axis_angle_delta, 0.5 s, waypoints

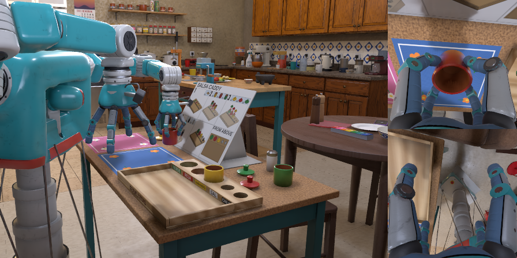R 353 -249 985, 1 1 -100, -100 0 -1, 126, tips 0 -73 123, 72 0 123, 0 72 123, -72 0 123. L 381 306 876, -1 1 -100, 99 -13 -1, 52, tips 0 32 123, 32 0 122, 0 -34 123, -33 0 123. Base. Camera 582 -1018 1183, -8 97 -21, 100 9 1

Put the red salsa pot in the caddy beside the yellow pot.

right position: 0.0 0.0 0.0; index: 0.0 0.0 0.0; middle: 0.0 0.0 0.0; ring: 0.0 0.0 0.0
left position: 9.4 -17.2 -0.1; rotation: 0.04 -0.05 -1.00 3.3; gripper: 3.7; thumb: 0.0 -1.3 -0.4; index: -1.6 0.0 -0.5; middle: 0.0 1.8 -0.5; ring: 1.7 0.0 -0.5
